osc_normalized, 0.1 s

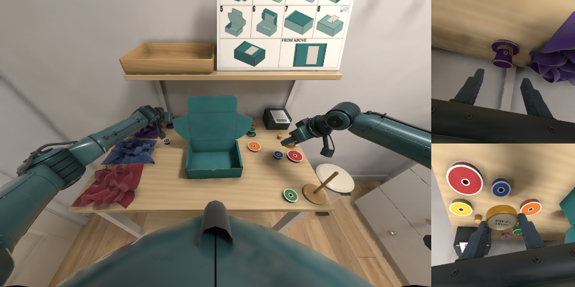R 524 -300 118, 44 20 -88, -43 90 -1, 48. L 733 261 74, 77 3 -64, -3 100 0, 60. Base. Head 0 46. Camera 109 0 528, 70 0 -72, 0 -100 0

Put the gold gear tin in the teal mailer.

[-0.004, 0.147, 0.001, -0.001, 0.002, -0.053, 0.18, 0.000, 0.000, 0.000, 0.000, 0.000, 0.000, -0.09, 0.000, 0.000, 0.000, 0.000, 0.000]
